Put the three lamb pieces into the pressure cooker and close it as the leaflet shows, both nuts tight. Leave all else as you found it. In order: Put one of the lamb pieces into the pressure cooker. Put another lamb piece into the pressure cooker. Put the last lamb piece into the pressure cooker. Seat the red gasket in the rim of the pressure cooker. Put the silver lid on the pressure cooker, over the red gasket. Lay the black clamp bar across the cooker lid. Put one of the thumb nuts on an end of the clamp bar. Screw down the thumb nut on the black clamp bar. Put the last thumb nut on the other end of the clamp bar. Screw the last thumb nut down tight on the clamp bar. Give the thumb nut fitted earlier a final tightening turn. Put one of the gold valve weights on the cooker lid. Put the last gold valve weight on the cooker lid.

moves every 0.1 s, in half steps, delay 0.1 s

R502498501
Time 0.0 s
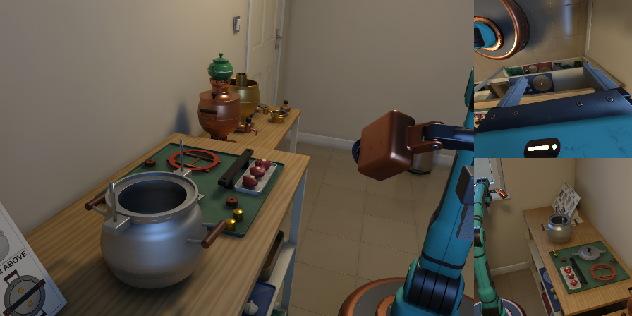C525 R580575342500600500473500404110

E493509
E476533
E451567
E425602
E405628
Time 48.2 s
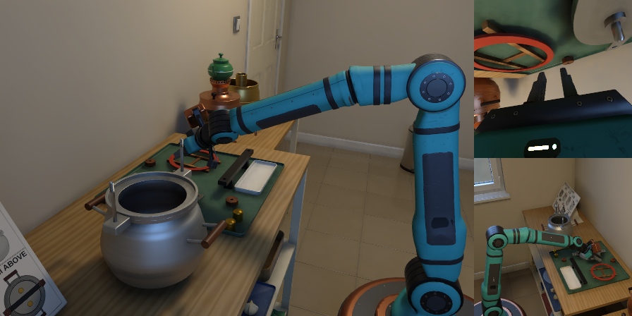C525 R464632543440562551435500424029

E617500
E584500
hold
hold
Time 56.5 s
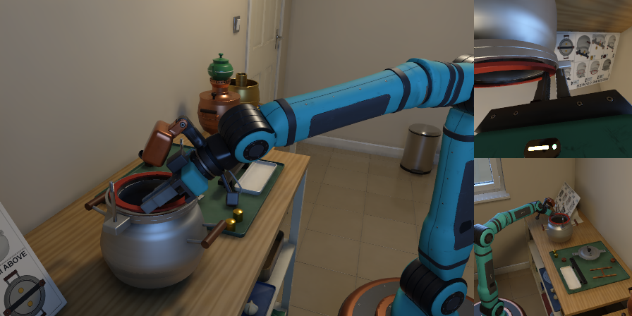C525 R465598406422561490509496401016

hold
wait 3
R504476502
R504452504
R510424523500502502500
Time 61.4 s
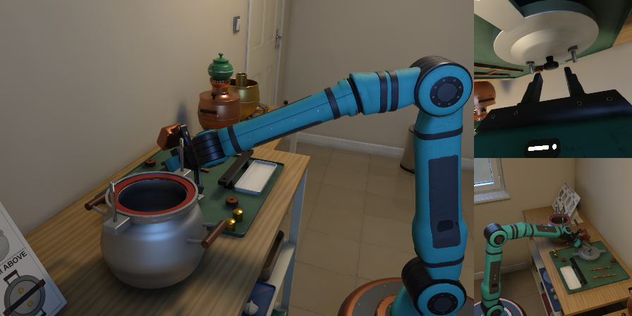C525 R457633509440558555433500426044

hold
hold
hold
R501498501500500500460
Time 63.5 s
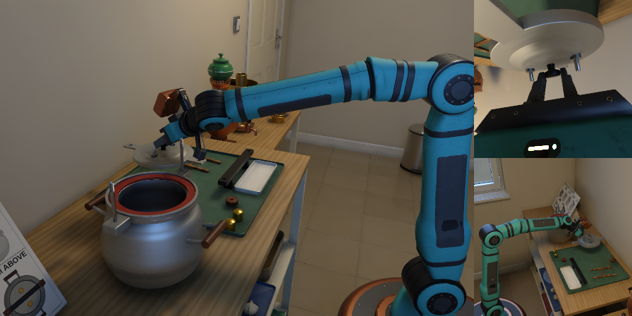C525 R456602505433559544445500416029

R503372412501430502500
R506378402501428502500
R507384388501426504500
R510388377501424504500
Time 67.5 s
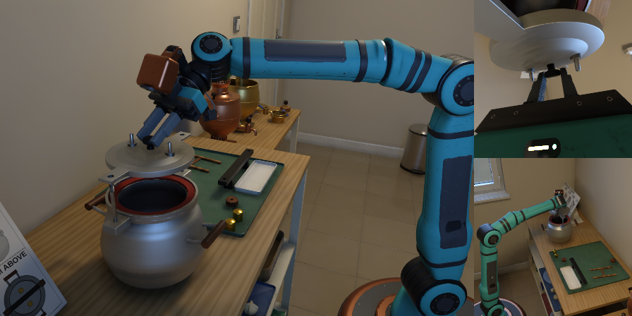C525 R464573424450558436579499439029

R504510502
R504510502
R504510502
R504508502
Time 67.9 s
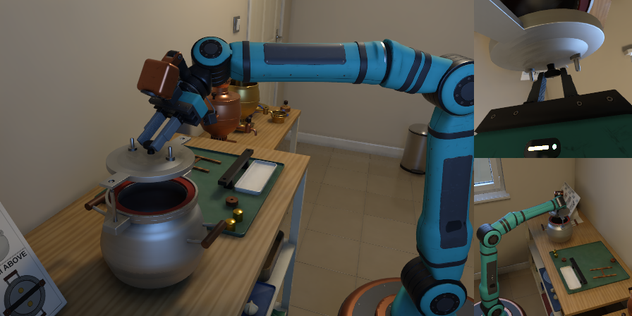C525 R464575424451558436579500439029

hold
hold
hold
hold
R502510503
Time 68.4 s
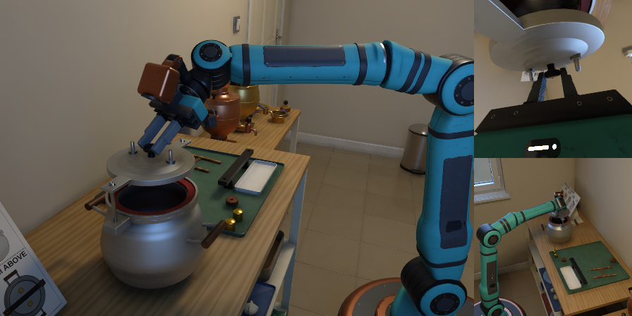C525 R464576424451558436579500439029

R502528503
R502546503
R504556502
R504556502
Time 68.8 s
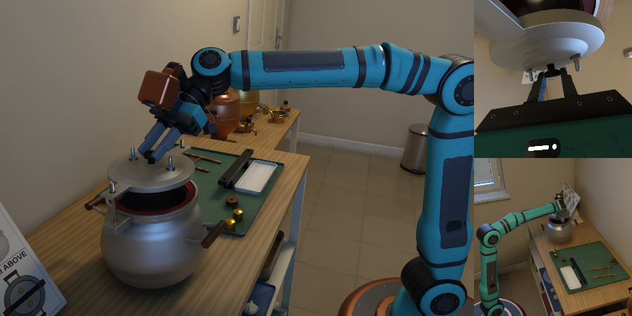C525 R464582424450558435579500439029

R504550502
R503540500
R504532502
R504520502
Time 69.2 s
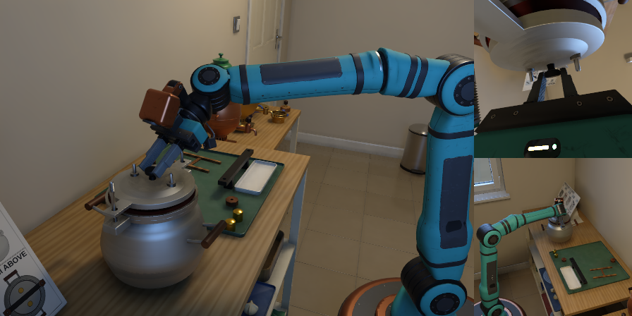C525 R464590424450558436579500439029

R504512502
hold
R501502502500500500513
hold
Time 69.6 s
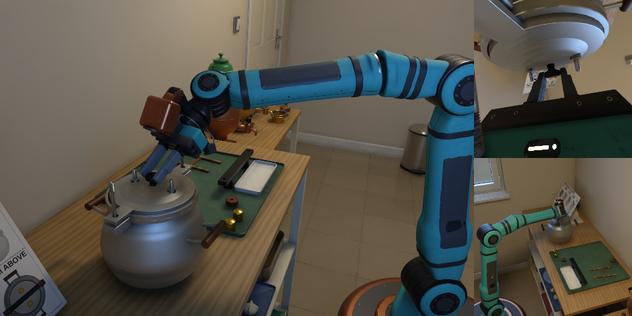C525 R464592424450558436579500439035

hold
hold
R503498500
hold
hold
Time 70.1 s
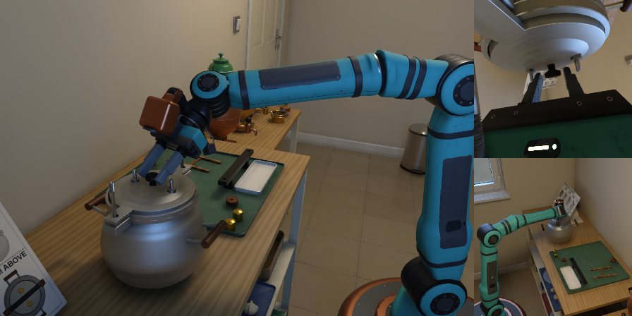C525 R464592424451558436579500439042

hold
R509478508
R515458519
R526430533503500500500
R535414551504498499506
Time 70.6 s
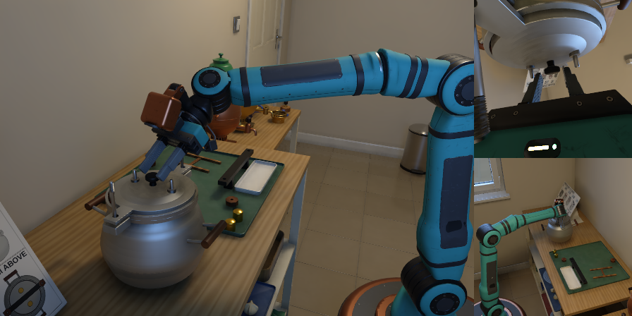C525 R466588426451558436579500439042

R546410573510498497500
R556418596515496493500
R563442615523496490500
R565468629528494487500
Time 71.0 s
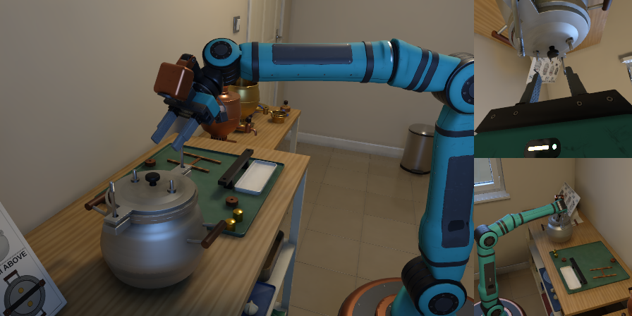C525 R473576438453564439580502440048

R565494636531494484500
R565512639533492484500
R563528639534492483500
R561540638535490483500
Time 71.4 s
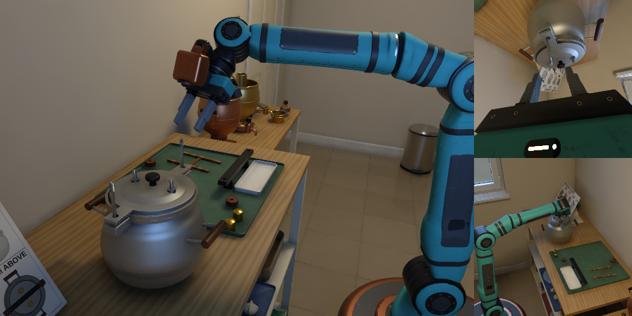C525 R482576459461576449583505444048

R560552638535490484500
R559560636534490482500
R557566634533490481500
R556570632533490482500
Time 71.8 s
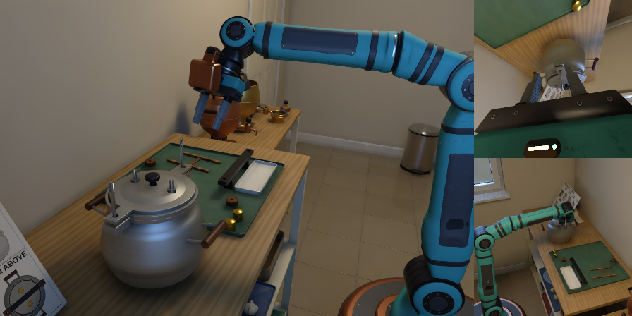C525 R491584480470587461586507449048

R552574630533490481500
R553578629532490479500
R552580627534490479500
R550584625533488478500
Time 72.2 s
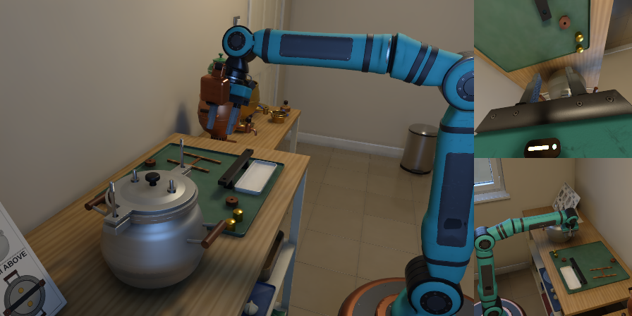C525 R499596500481595475589506455048

R549586623532488479500
R548586621532488478500
R547590620528490480500
R545590616527490482500
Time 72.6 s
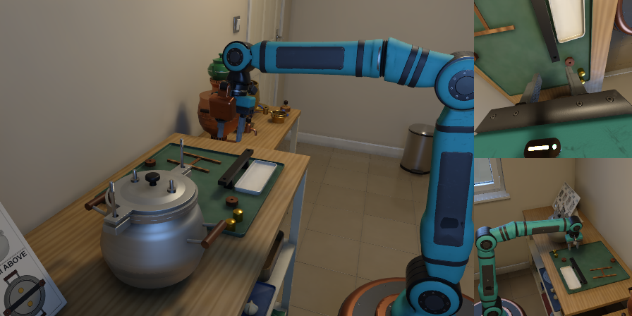C525 R506609519492599490592503461048

R541588607521492487500
R535582591515494489500
R528568571
R519552549
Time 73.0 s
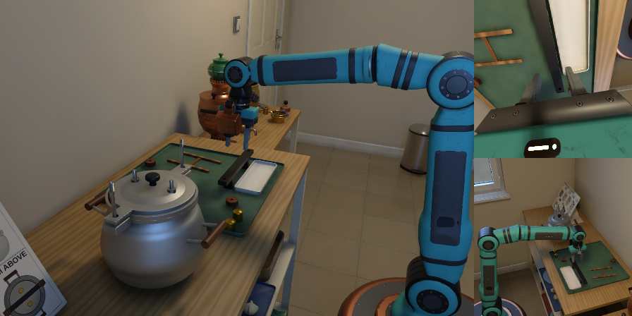C525 R512622534499600498593500464048

R513532527
hold
R503504503502500499500
hold
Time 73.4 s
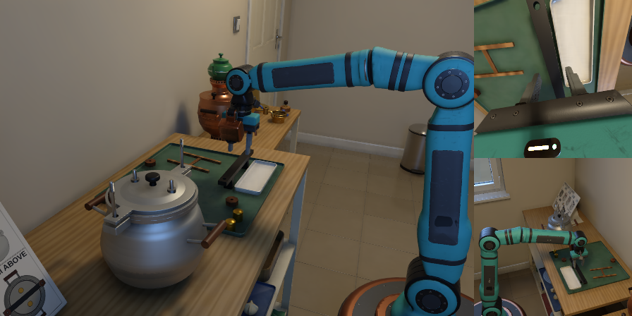C525 R513626537500600499594500465048

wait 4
R501498497
R500500496
hold
hold
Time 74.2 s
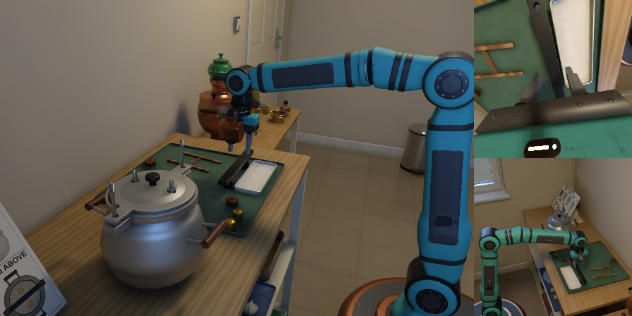C525 R513626537500600500593500464048

hold
hold
R502518499
R500538500
R500554500
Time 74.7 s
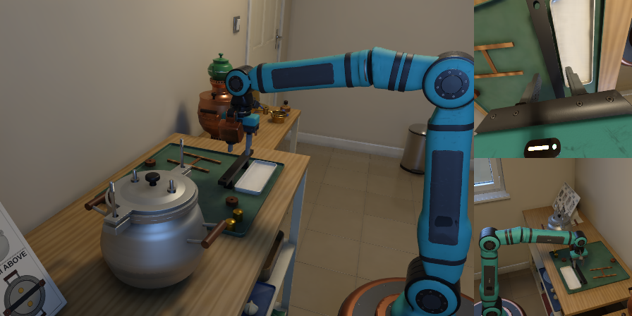C525 R513627537500600500593500464048

R500558500
R502550499
R502540499
R502524499
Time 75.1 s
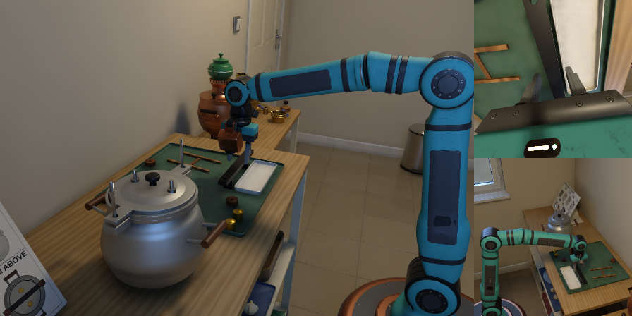C525 R513636537500600500593500464048

hold
hold
hold
R502498499500498500460
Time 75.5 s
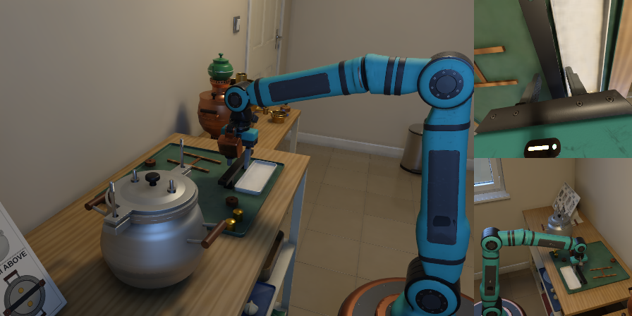C525 R513639537500600500593500464048

R502498499500498500460
R501498497500500500460
R501498497500500500473
hold
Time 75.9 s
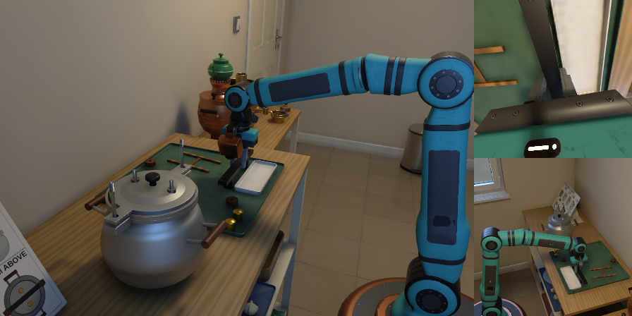C525 R513639537500600500594500465028

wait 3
R502476499
R501452497
R500416496
R498388490
R495366481
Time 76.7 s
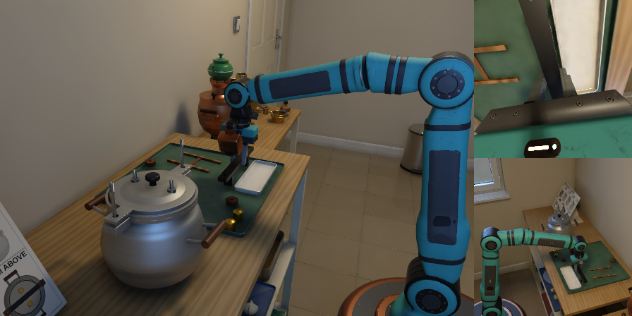C525 R513632537500600500594500465028

R489356470500502500500
R483354455
R479358444
R474366431501502502500
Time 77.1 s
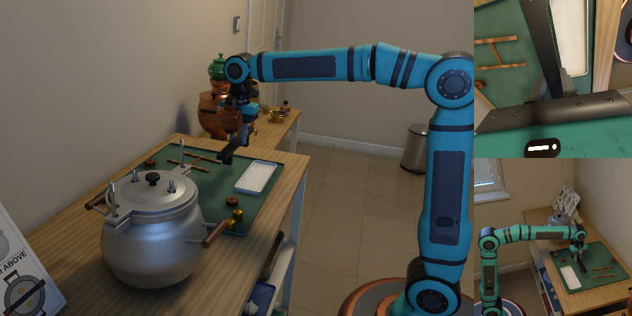C525 R511611532500600500593500464028

R469372420
R465382409500502500500
R459390400500502500500
R456400393
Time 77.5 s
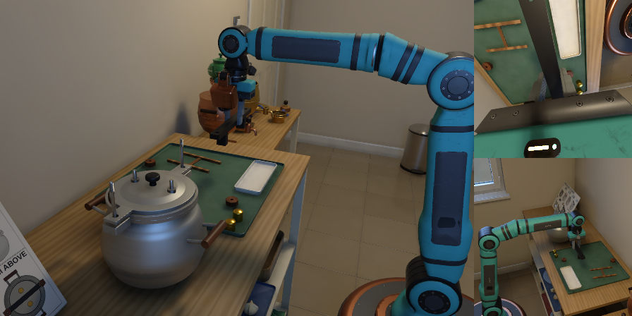C525 R506592520500600500593500463028

R454408389498504501500
R453416383
R451422379
R448430374500502500500
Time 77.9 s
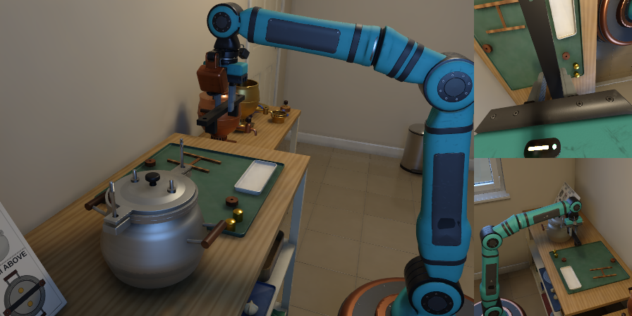C525 R498579504500600500592500462028

R448436370500502500500
R447446368
R446452367498502501500
R445458365498502501500
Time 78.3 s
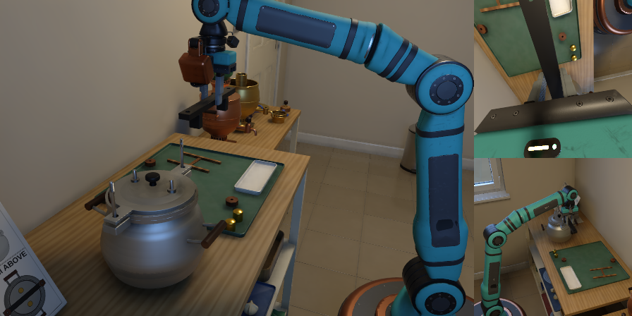C525 R490569484500600500592500461028

R444466363
R443474363498502501500
R444480361
R444490361498504501500
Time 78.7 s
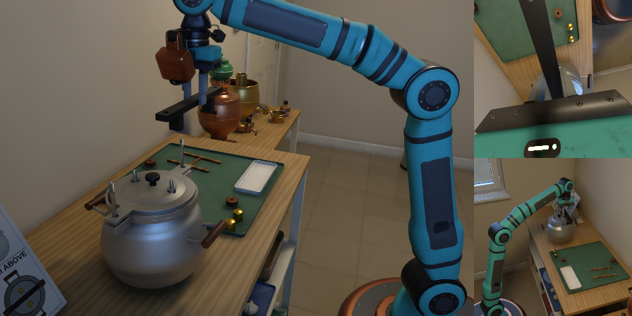C525 R481565463500600500592500460028

R443500361
R444514365
R448528370
R455548388
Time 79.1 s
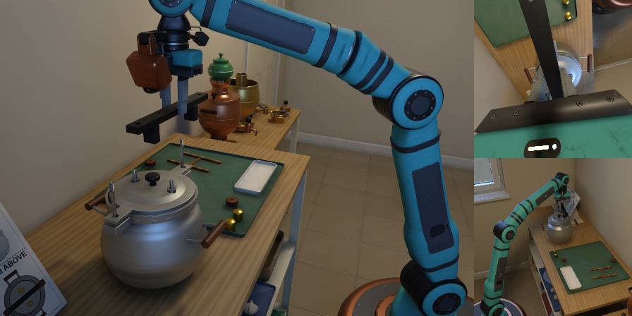C525 R472565442500600500591500458028

R464562411
R478564442
R488556470
R497536488
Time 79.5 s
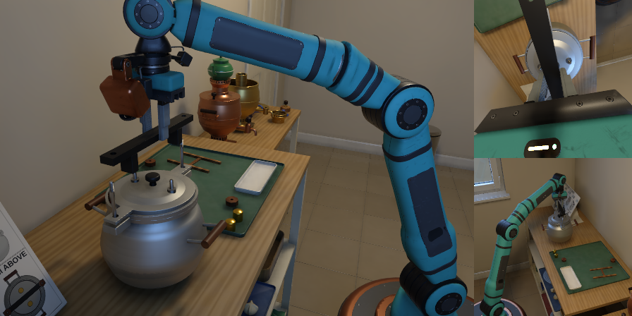C525 R466575428500600500591500458028

hold
hold
hold
hold
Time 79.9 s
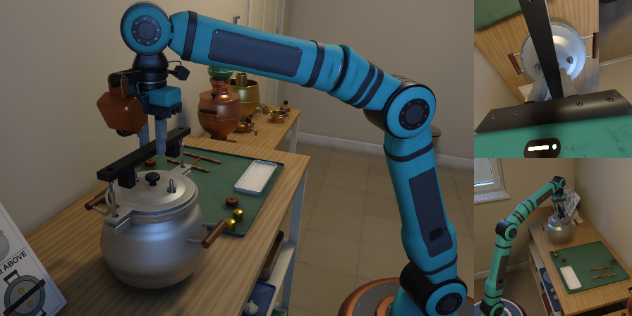C525 R466579427500600500591500458028

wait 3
R503494503
R504494505
hold
R504494505
hold
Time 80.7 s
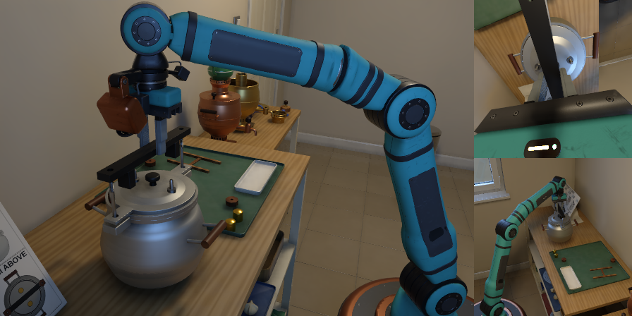C525 R466579427500600500591500458028

hold
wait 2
R503498501
R501502502
R503506503
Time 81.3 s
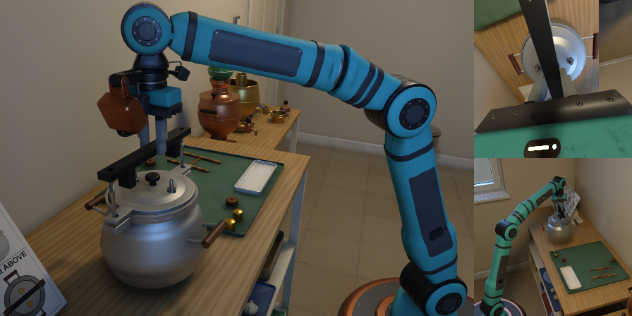C525 R466579427500600500591500458028

R503508503
R503510503
R503508501
R503510501
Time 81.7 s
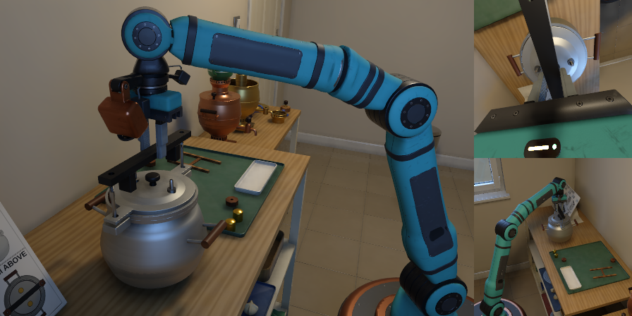C525 R466581428500600500591500458028

R503510501
R503510501
R503510501
R503510501
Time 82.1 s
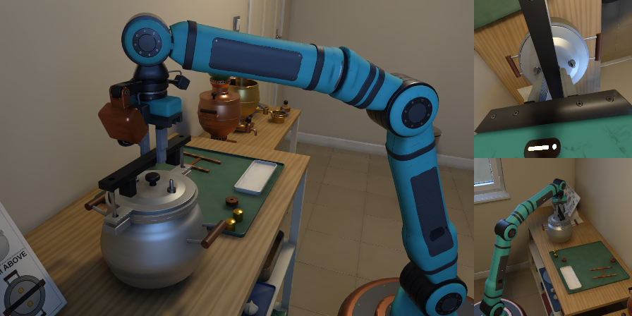C525 R466584428500600500591500458028

R503510503
R503510503
R503510503
R503510501
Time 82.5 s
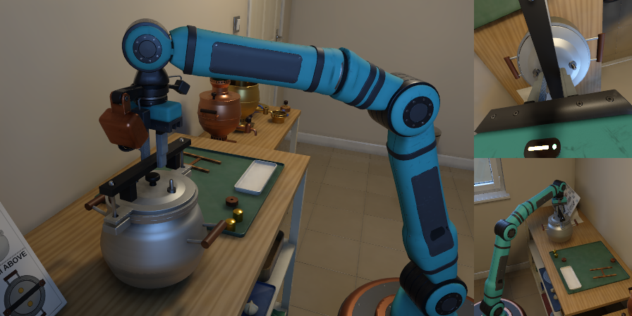C525 R466586428500600500591500458028

R503508501
R503510501
R503510501
hold
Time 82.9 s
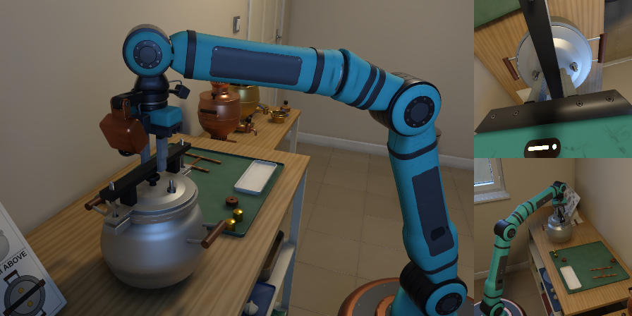C525 R466589428500600500591500458028

R503502501
hold
hold
R503498501500502500516
hold
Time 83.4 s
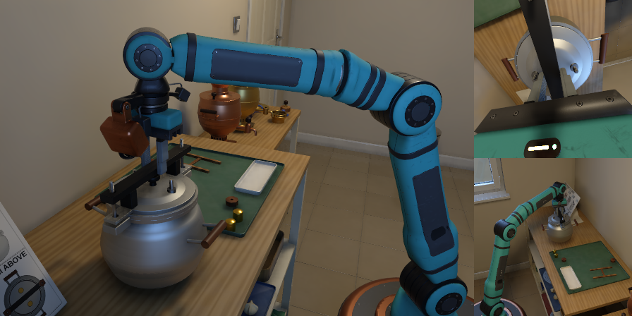C525 R466590428500600500591500458028

hold
R503498501500500500500
hold
R503486501
R504468503
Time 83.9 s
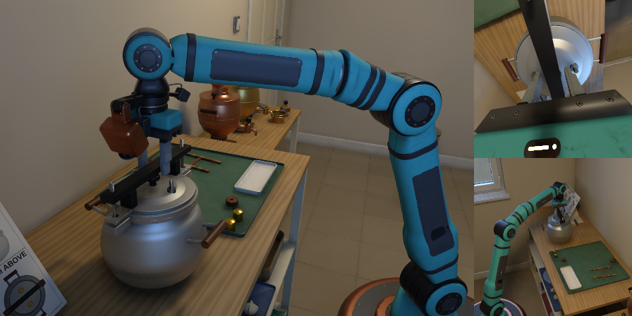C525 R466590428500600500591500458044

R509454509
R516448521
R530448541500496500500
R544448566500494500504
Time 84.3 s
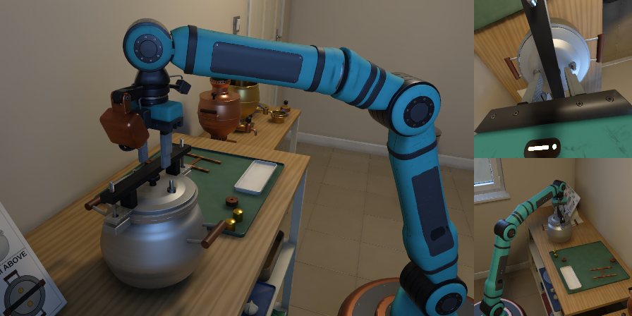C525 R467584429500600500591500458044

R561452591500488500500
R571456609500482500500
R579466618500476500500
R582478622500474500500
